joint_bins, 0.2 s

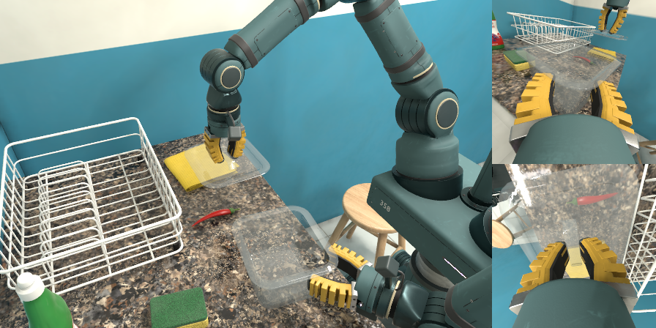R joints 1 24 -6 96 -21 59 94, 550 -281 141, 0 0 -100, 100 1 0, 17. L joints 7 40 -3 132 111 67 -3, 500 39 82, 51 -86 -7, -86 -51 0, 51. Torso joints 97. Camera 797 351 620, -34 -72 -60, -90 43 0

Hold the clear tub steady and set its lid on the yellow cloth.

145 130 125 118 133 129 101 39 128 128 128 128 128 128 128 146 128
